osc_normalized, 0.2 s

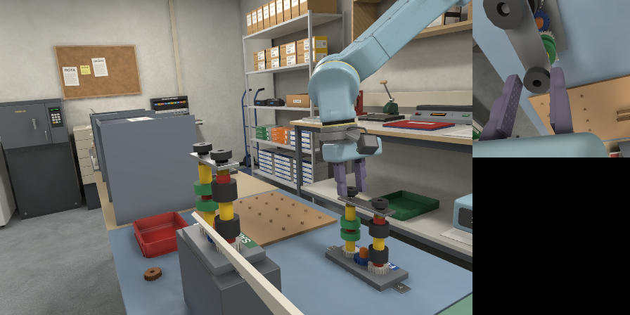R 569 -86 148, 2 14 -99, 100 -9 0, 32. Camera 981 324 344, -42 -88 -22, -89 45 -8

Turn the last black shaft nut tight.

[-0.005, 0.033, -0.005, -0.033, -0.001, 0.530, 0.11]
